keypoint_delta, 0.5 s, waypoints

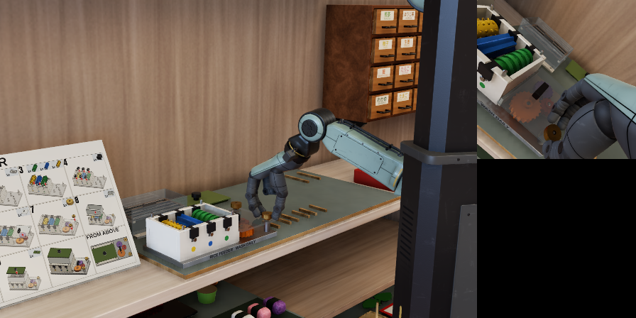R 76 503 1498, 0 100 0, -78 0 62, 28, tips 19 33 148, 31 79 150, 8 79 150, -14 49 76. Base. Camera 579, 0 24 97, 100 -1 0

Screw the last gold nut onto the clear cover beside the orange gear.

R499500500505500526496500475t501500500i500494500m500495500r500500504 B500500500
